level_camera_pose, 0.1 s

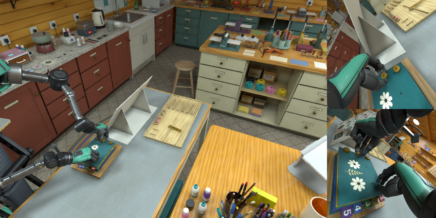R -355 896 713, 36 91 22, 75 -42 50, 3, tips 15 38 124, 23 56 126, 6 56 126, -10 40 66, -21 39 60. L -338 895 863, 1 100 0, -35 1 -94, 15, tips 14 -29 124, 24 -59 125, 6 -60 125, -10 -40 66, -21 -39 60. Base. Camera 977, 1 61 79, 100 -1 0
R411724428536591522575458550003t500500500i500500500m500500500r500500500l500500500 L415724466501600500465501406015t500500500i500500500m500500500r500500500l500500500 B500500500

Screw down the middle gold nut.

R411726428536591521576458550016t500487503i500499500m500499500 L415724465501600501502501400001t502488497i499504498m500504498r500500497l500500497
